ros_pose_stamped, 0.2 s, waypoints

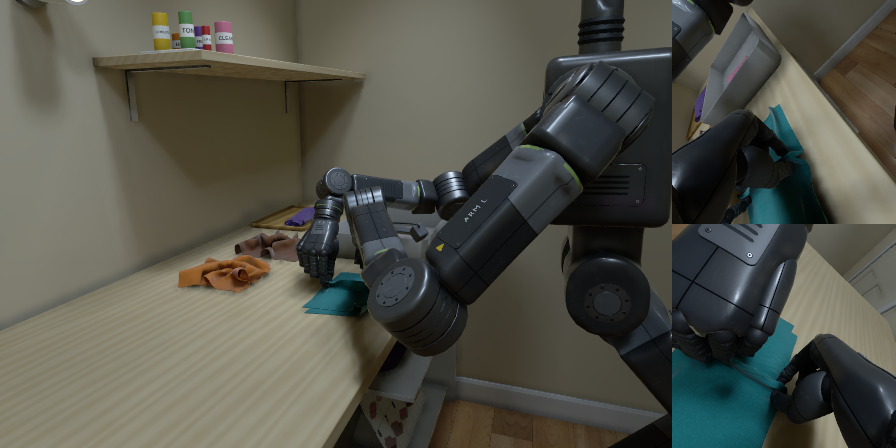R 490 8 815, -2 0 -100, 0 100 0, 0, tips 15 33 124, 17 51 124, 7 44 67, -10 42 59, -22 40 54. L 385 3 816, 18 -1 -98, -1 100 -1, 0, tips 14 -42 124, 16 -56 126, 7 -45 63, -10 -42 57, -22 -41 51. Base. Camera 84 926 1191, 37 -90 -24, -93 -38 -2
right_pose: {position: {x: 0.4904, y: 0.0075, z: 0.8146}, orientation: {x: 0.002, y: -1.000, z: 0.001, w: 0.008}}
right_gripper: {position: 0.0000}
right_thumb: {thumb_x: 0.0154, thumb_y: 0.0327, thumb_z: 0.1236}
right_index: {index_x: 0.0169, index_y: 0.0511, index_z: 0.1241}
right_middle: {middle_x: 0.0066, middle_y: 0.0442, middle_z: 0.0672}
right_ring: {ring_x: -0.0098, ring_y: 0.0418, ring_z: 0.0590}
right_little: {little_x: -0.0215, little_y: 0.0401, little_z: 0.0537}
left_pose: {position: {x: 0.3853, y: 0.0030, z: 0.8164}, orientation: {x: -0.005, y: 0.996, z: -0.005, w: 0.090}}
left_gripper: {position: 0.0000}
left_thumb: {thumb_x: 0.0144, thumb_y: -0.0419, thumb_z: 0.1244}
left_index: {index_x: 0.0159, index_y: -0.0564, index_z: 0.1259}
left_middle: {middle_x: 0.0067, middle_y: -0.0449, middle_z: 0.0630}
left_ring: {ring_x: -0.0101, ring_y: -0.0417, ring_z: 0.0566}
left_little: {little_x: -0.0217, little_y: -0.0411, little_z: 0.0512}
base: {forward: 0.0000, left: 0.0000, turn_left: 0.000}

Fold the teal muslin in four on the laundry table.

right_pose: {position: {x: 0.4903, y: 0.0075, z: 0.8105}, orientation: {x: 0.003, y: -1.000, z: 0.001, w: 0.009}}
right_gripper: {position: 0.0333}
right_thumb: {thumb_x: 0.0149, thumb_y: 0.0121, thumb_z: 0.1237}
right_index: {index_x: 0.0149, index_y: 0.0824, index_z: 0.1242}
right_middle: {middle_x: 0.0066, middle_y: 0.0434, middle_z: 0.0740}
right_ring: {ring_x: -0.0098, ring_y: 0.0401, ring_z: 0.0651}
right_little: {little_x: -0.0208, little_y: 0.0386, little_z: 0.0593}
left_pose: {position: {x: 0.3848, y: 0.0052, z: 0.8113}, orientation: {x: -0.005, y: 0.996, z: 0.000, w: 0.087}}
left_thumb: {thumb_x: 0.0182, thumb_y: -0.0708, thumb_z: 0.1101}
left_index: {index_x: 0.0218, index_y: -0.0266, index_z: 0.1112}
left_middle: {middle_x: 0.0066, middle_y: -0.0449, middle_z: 0.0629}
left_ring: {ring_x: -0.0101, ring_y: -0.0423, ring_z: 0.0560}
left_little: {little_x: -0.0211, little_y: -0.0407, little_z: 0.0514}
